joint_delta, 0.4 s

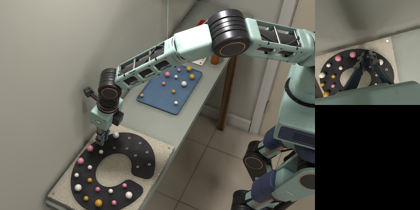R joints -43 59 -23 73 19 42 24, 622 293 44, 21 -2 -98, -10 -99 0, 12. Torso joints 390. Base. Camera 164 1004 1108, 24 -63 -74, -94 -35 0

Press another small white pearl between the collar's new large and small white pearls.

R500500500498500502500510 B500500500
